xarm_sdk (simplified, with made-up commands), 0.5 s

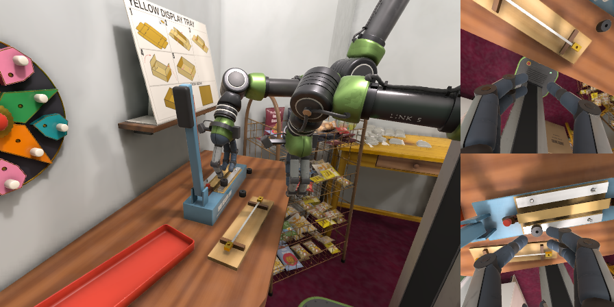R 509 69 111, -1 -5 -100, -7 -100 5, 29, tips 0 -24 145, 12 22 146, -12 23 146. L 316 108 118, 0 0 -100, 32 -95 0, 30, tips 0 24 145, 12 -23 146, -12 -23 146. Base. Camera 296 620 382, 31 -88 -35, -94 -34 2
right.set_servo_cartesian([509.5, 68.9, 110.8, 176.9, 0.2, -4.1])
right.set_gripper_position(198)
right.move_thumb(0.0, -23.9, 145.1)
right.move_index(11.5, 22.5, 146.3)
right.move_middle(-11.5, 22.6, 146.0)
left.set_servo_cartesian([316.4, 107.7, 118.2, -180.0, 0.1, 18.7])
left.set_gripper_position(202)
left.move_thumb(0.0, 24.0, 144.8)
left.move_index(11.5, -23.1, 146.5)
left.move_middle(-11.5, -23.0, 146.2)
base.move(0.0, 0.0, 0.0)

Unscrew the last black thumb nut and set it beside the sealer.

right.set_servo_cartesian([509.4, 67.7, 102.5, 176.9, 0.2, -4.1])
right.set_gripper_position(199)
right.move_thumb(0.0, -23.4, 145.0)
right.move_index(11.5, 21.9, 146.2)
right.move_middle(-11.5, 22.2, 145.9)
left.set_servo_cartesian([315.5, 107.5, 118.1, -180.0, 0.1, 18.7])
left.set_gripper_position(200)
left.move_thumb(0.0, 24.0, 144.7)
left.move_index(11.5, -23.2, 146.4)
left.move_middle(-11.5, -23.1, 146.1)
